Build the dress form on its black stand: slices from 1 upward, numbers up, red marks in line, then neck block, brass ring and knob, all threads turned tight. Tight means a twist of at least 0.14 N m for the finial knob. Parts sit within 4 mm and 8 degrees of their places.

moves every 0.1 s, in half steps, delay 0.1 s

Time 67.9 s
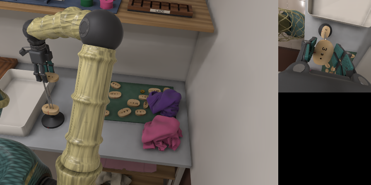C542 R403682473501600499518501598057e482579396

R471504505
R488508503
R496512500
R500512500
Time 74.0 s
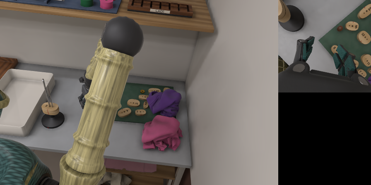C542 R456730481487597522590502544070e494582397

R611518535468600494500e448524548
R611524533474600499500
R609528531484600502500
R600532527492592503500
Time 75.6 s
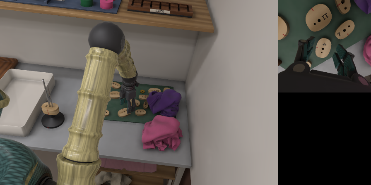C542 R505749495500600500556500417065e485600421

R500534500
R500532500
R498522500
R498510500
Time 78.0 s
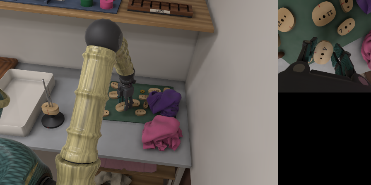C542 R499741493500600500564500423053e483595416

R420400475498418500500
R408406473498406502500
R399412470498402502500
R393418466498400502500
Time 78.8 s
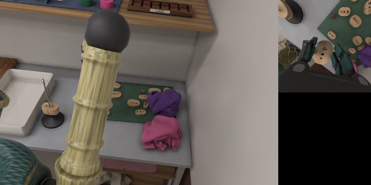C542 R457703479501600500587499549053e489576388

R382436460498400502500e531504491
R385440465498412502500e518508504
R388444473498428502500e505508513
R403454485498452502500
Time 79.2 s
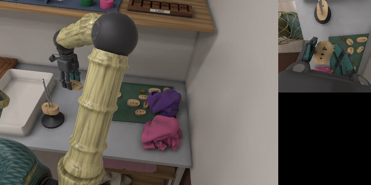C542 R432689471501600500536500593053e494575385

R422466495500474502500
R450480498500490502500
R474490501
R490496501
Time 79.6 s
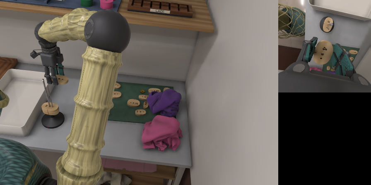C542 R417682470501600499518500598053e489575387

hold
hold
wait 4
R496500502
R488500503
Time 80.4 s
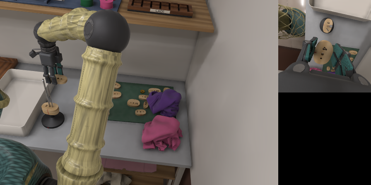C542 R417682470501600499518501598053e489575388

R471500505
R453498509
R438498511
R432500512
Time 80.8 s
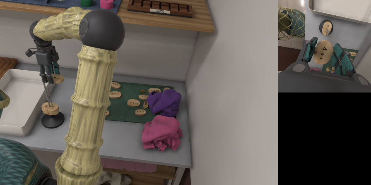C542 R411682472501600499519501598053e484576390

R440500511
R453500509
R473506505
R490510503
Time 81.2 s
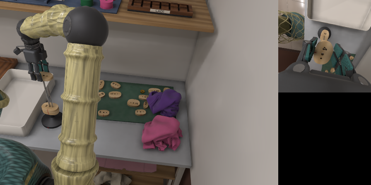C542 R398682474501600499519501598053e474577394

R498512500
R500512498
R500512498
R500512500
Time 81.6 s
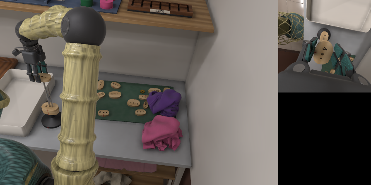C542 R396685474501600499518501598053e472578395

R500510502
R500506500
hold
hold
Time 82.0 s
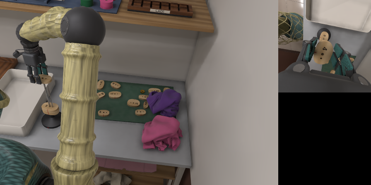C542 R397687475501600499518501598053e472578396

R498500500
hold
hold
hold
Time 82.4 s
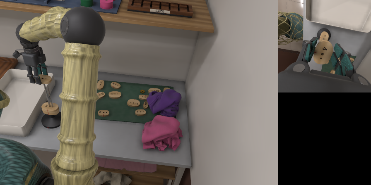C542 R396687474501600499518501598053e472578396

R500504500500500500507
R500512500
R500526500
R500538500
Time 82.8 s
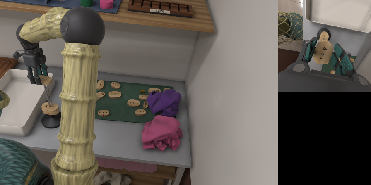C542 R396689475501600499518501598054e472579397

R500542498502500504500
R500540498503500510500e528514519
R502534500505500527500e572520522
R506530501507498541500e608528520
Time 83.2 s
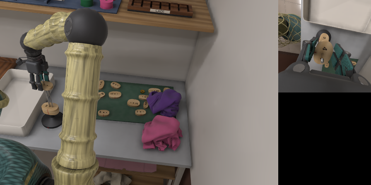C542 R397698474495600501518500598054e473581400

R506524499506500549500
R506520497506500551500
R506520499508500549500
R508524499508500549500
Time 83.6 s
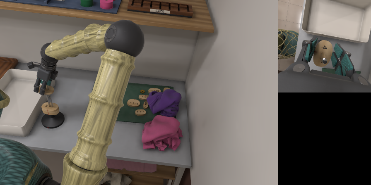C542 R398703474460591506518501598054e499589405

R506524499508500549500
R506528499506500549500
R506538499507498543500
R506550499506498535500
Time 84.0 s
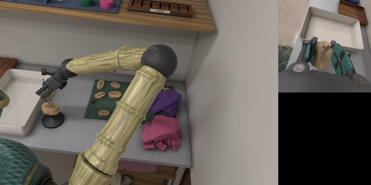C542 R400709474431571512518501598054e528610411

R502562498502500520500
R500570498
R498564500
R498552500
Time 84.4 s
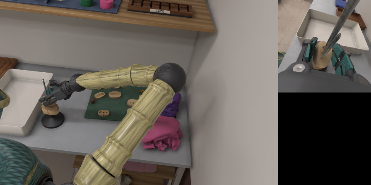C542 R400723474422562512517502599054e541632417

R498538500
R498526500
R500514498
R500510498500500498500
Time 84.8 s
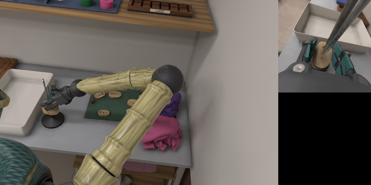C542 R400730474422562513517501599054e540637420

R498510500
hold
hold
R500510500498500500536
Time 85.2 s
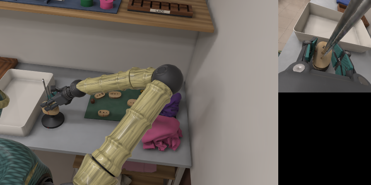C542 R400730474423562513517500599054e540636420

hold
hold
hold
hold
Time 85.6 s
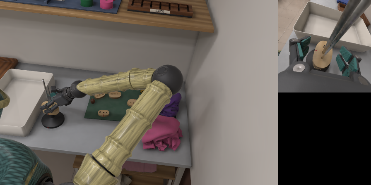C542 R400732474423562513517501599090e540637421

hold
hold
hold
R502498498500500498500
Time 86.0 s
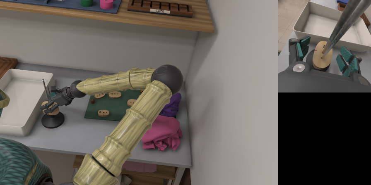C542 R400732474423562513517501599090e540637421

R508496497500500496500
R527494497499500492500
R553490496498500484500
R575484496497500475500
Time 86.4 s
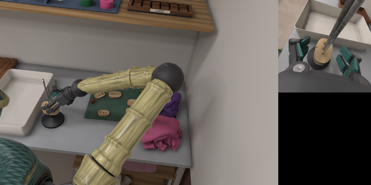C542 R405731473426566512517501599090e540634419

R594482503495500469500
R601486514494510467500
R606492524492526467500
R600494527490544469500
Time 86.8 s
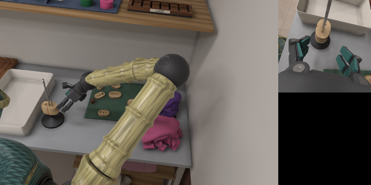C542 R426728475442580513523501597090e539616407

R593494533487562470500
R591496535485574472500e353382463
R588498538483582474500e344406476
R592500541479586475500e332428491
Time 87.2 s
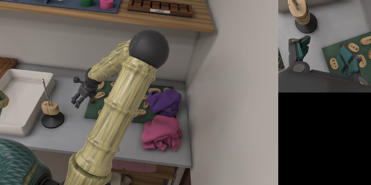C542 R447727481469592525566502575090e517592398

R594502543474592479500e340456510
R595504545470598484500e360484528
R599506550469600490500e392508544
R599506552468600496500e427528554
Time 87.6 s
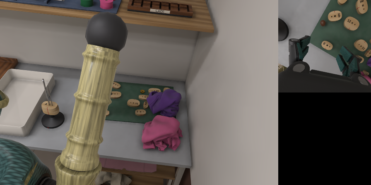C542 R468727490496599516599502514090e487582399

R597508551474602501500e455540557
R595510553484600502500
R595510553492600501500
R594510555498600500500
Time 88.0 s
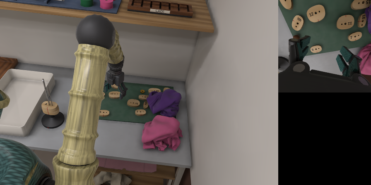C542 R489729502499600500580501441090e478590411

R592512555500600498500
R590514555500598498500
R590516557500598498500
R592516557500600498500
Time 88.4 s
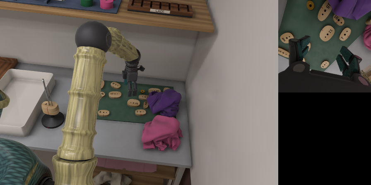C542 R509731514499600499517500401090e474601423

R590518557502598498500
R590520557502598498500
R590522557502598498500
R588526558502598498500
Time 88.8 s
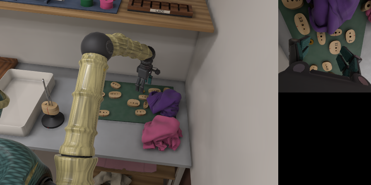C542 R529735526499600499444499417090e474617435

R588530558502592498500
R584534556502582498500
R573540547502560498500
R556544537502534500500
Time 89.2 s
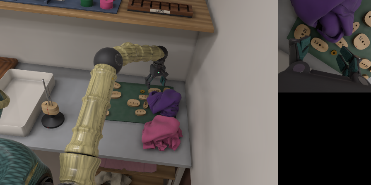C542 R548741539500600499405499470090e483639446

R534534522502516500500
R515522510
R504510502
hold
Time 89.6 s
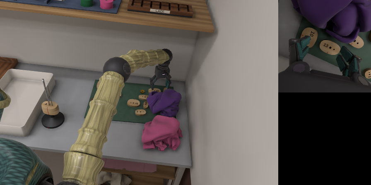C542 R554748543499600500402499480090e491651449

hold
hold
hold
R498496498500496498470
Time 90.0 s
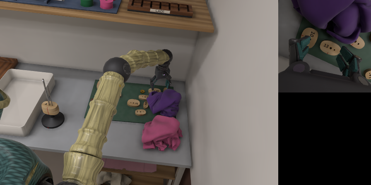C542 R554748543499600500402499480090e491651449

R502496496500490498500
R509494493500472500500
R514490487500450500500
R520486486500426500500
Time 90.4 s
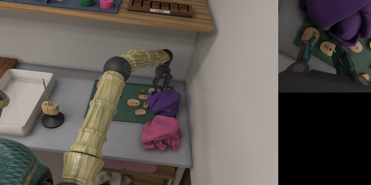C542 R556747542500600500406500465060e492650448

R519482488500410500500
R519482490500402500500
R517484492498400500500
R515484496500400500500
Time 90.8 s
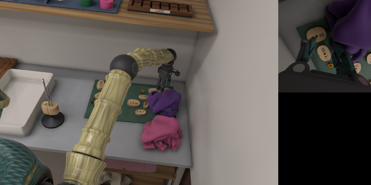C542 R560744540500600500451500413060e498645445

R510488501500402500500
R506490505500400500500
R499494510500402500500
R494498513500400500500
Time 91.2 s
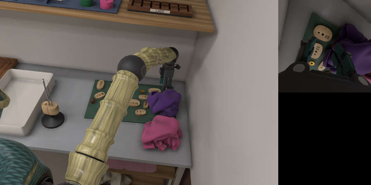C542 R562742540500600500524500403060e506643442

R490498513500400500500
R487500511500402500500
R487498509500402500500
R485498504500402500500
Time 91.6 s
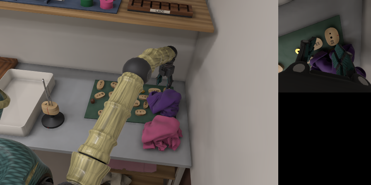C542 R560742543500600500585500447060e512644440

R484498502500402500500
R484498500500400500500
R484498496502400500500
R485500492500400500500
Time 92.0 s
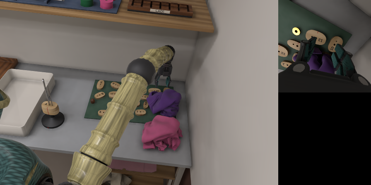C542 R557742543500600500598500520060e516644438

R487504486500402500500
R493512477500402500500
R498520464500402500500
R503526454500410502500
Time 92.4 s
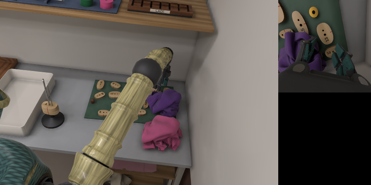C542 R555744539500600500557500582060e521640434

R506530450500424502500
R507532455500450500500
R509530459500474500500
R508524469500490500500
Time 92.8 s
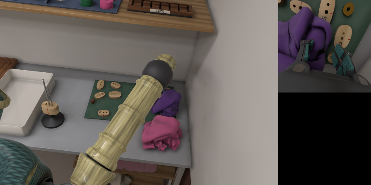C542 R556751529500600500511500599060e530636427

R506516479
R503510488
R500508496
R498512498
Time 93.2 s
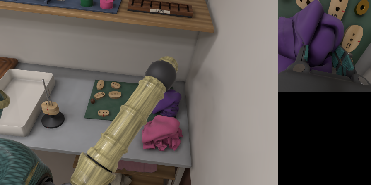C542 R558754525500600500509500600060e533635424

R498514500
R500512500
R500510500
R504506498
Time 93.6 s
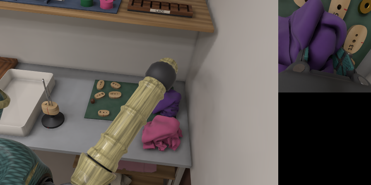C542 R558757525500600500509500600060e533637425

R508500499
R514498500
R518500498
R514500498
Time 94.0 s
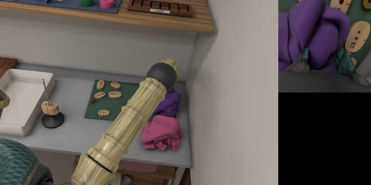C542 R560758525500600500509500600060e534638425

R508500499
R502498500
hold
hold
hold
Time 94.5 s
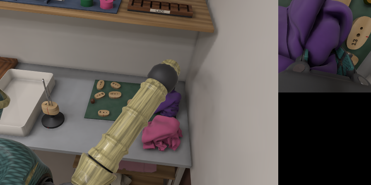C542 R562758525500600500509500600060e535639425

R498500500500498500480
hold
hold
R500498498
hold
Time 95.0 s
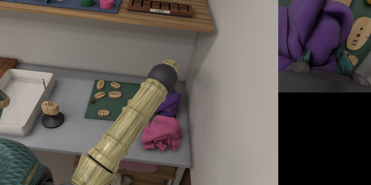C542 R562758525500600500508500600048e535639425

hold
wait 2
R498496500
R498492500
R498484504
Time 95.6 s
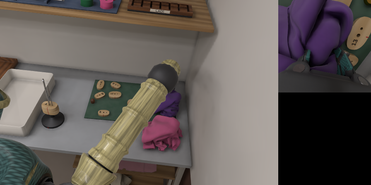C542 R562758525500600500508500600048e536639425

R495474509498500500500
R486466520
R474464537
R453458539
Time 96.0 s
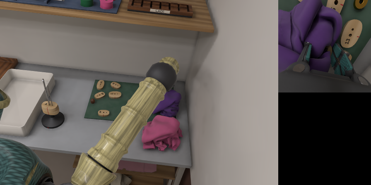C542 R560752528499600499508501600048e534638425

R431450526
R409442504500502498500
R398442480
R394444462
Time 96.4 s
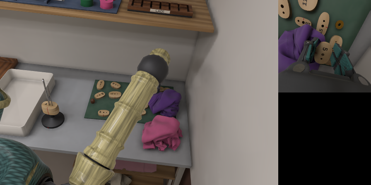C542 R544741532500600499509501600048e525631427

R397450450
R400454444498502502500e452416464
R398454440498504502500e450420462
R398454438
